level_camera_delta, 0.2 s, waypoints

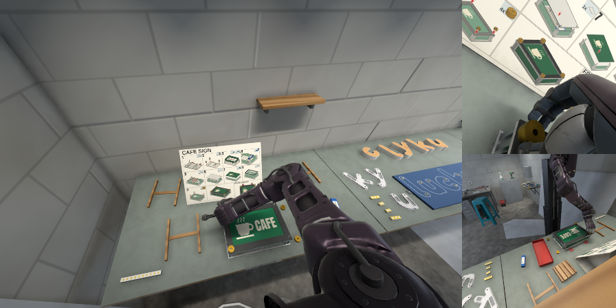R -31 713 377, 0 100 -1, 3 1 100, 22, tips 13 23 105, 20 57 105, 5 57 106, -8 34 56, -18 33 50. Base. Head -28 42. Camera 1608, 0 67 74, 100 0 0

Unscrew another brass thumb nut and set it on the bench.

R499500500501464500484t501509497i499492499m500493498r500500498l500500498 B500500500
